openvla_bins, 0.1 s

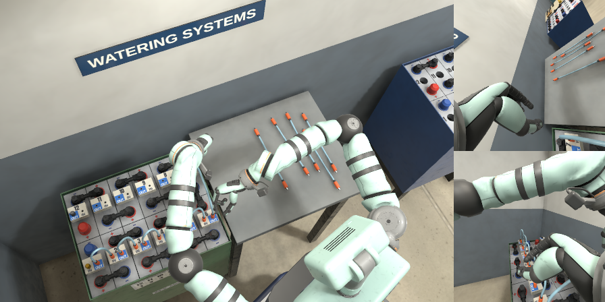R -18 183 1326, -24 91 34, -97 -25 -1, 4, tips 13 27 104, 13 52 105, 5 36 62. L -75 -1 1410, -11 31 94, -48 82 -32, 14, tips 12 -21 104, 13 -58 106, 6 -37 63. Base. Camera 2394, 2 -44 -90

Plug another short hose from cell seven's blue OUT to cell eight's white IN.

128 128 128 128 128 128 13 128 128 128 128 128 128 128 128 128 128 128 128 128 128 128 45 128 128 128 128 128 128 128 128 128 124 107 120
